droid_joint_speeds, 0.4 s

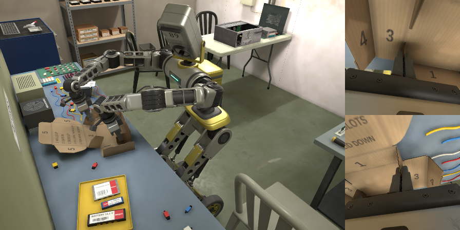R joints 94 24 -104 61 -71 94 -140, 515 -171 53, -27 2 -96, -8 -100 0, 2. L joints 105 10 -120 79 -54 77 -129, 423 34 36, -29 2 -96, -9 -100 0, 2. Torso joints 270. Base. Camera 654 1000 815, -39 -73 -56, -89 46 1

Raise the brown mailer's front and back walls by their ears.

[0.25, 0.60, -0.18, 1.56, -0.99, -0.83, 1.05, 1.00, 0.00, 0.00, 0.00, 0.00, 0.00, 0.00, 0.00, 1.00, 0.000, 0.000, 0.000, 0.000]
